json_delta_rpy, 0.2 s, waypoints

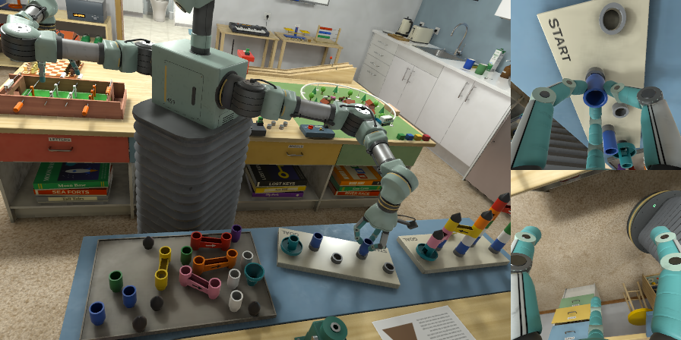R 164 -587 249, 0 0 -100, 0 100 0, 142, tips 0 -82 147, 71 41 147, -71 41 147. L 36 720 84, 1 0 -100, 71 70 1, 25, tips 0 20 146, 18 -11 146, -18 -11 146. Base. Camera 906 669 777, -76 -33 -55, -50 85 17

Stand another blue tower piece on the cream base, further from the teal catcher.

{"right": {"position": {"x": -0.1, "y": -1.0, "z": -0.6}, "rotation": {"roll": 0.0, "pitch": -0.1, "yaw": 0.0}}, "left": {"position": {"x": -0.1, "y": -0.2, "z": -17.7}, "rotation": {"roll": 0.0, "pitch": 0.0, "yaw": -0.2}, "grip": 0.07, "thumb": {"thumb_x": 0.0, "thumb_y": -19.7, "thumb_z": -10.4}, "index": {"index_x": -24.9, "index_y": 14.9, "index_z": -16.1}, "middle": {"middle_x": 25.1, "middle_y": 14.8, "middle_z": -16.4}}, "base": {"forward": -0.1, "left": 0.1, "turn_left": 0.0}}
